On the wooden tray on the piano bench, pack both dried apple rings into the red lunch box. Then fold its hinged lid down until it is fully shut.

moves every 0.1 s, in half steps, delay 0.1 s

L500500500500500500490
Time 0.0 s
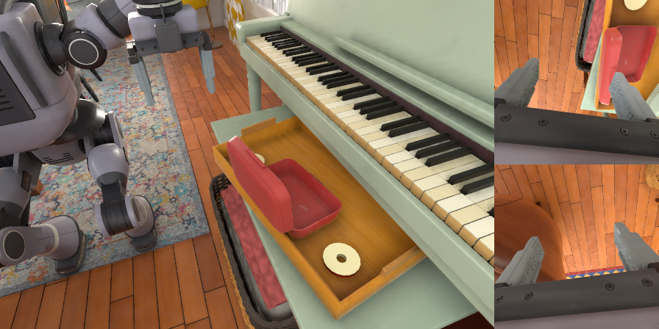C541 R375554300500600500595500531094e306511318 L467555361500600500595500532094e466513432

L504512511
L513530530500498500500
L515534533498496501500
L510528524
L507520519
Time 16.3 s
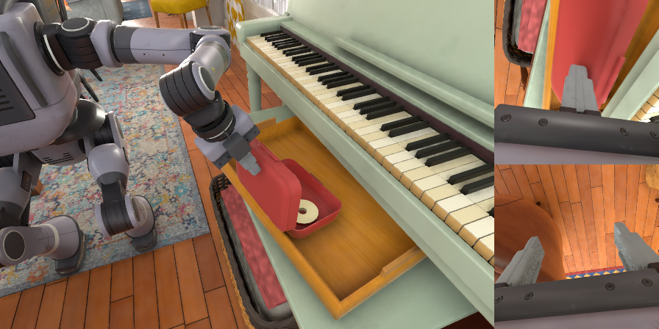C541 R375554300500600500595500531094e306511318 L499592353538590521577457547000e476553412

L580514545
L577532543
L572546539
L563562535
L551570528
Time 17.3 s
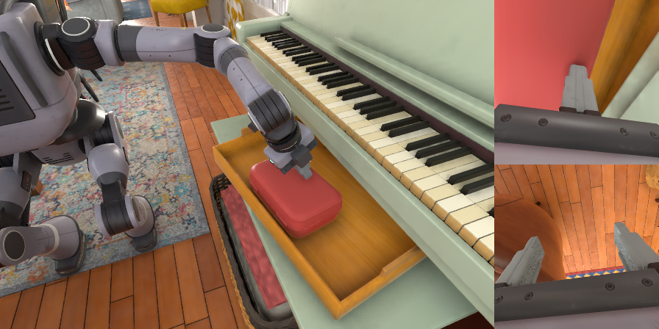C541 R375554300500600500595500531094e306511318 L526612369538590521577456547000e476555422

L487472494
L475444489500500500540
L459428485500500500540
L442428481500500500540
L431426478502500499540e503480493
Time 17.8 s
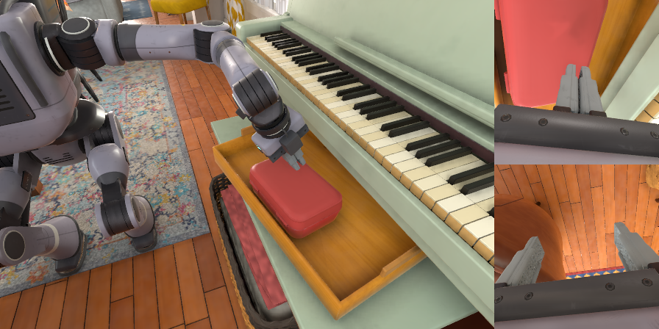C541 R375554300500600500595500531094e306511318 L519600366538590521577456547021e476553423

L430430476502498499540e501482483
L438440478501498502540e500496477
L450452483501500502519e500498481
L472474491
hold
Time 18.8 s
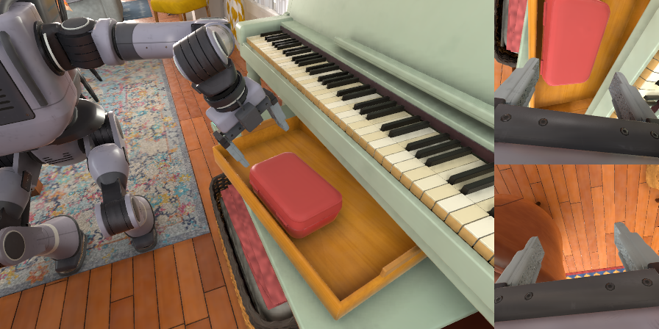C541 R375554300500600500595500531094e306511318 L503584361538590522577456547094e476550419

hold
hold
hold
hold
hold
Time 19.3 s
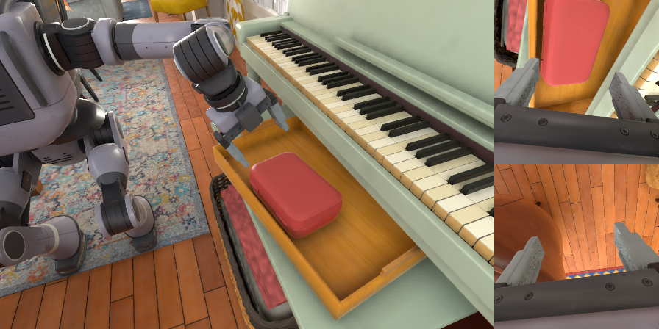C541 R375554300500600500595500531094e306511318 L503584361538590522577456547094e476550419

done
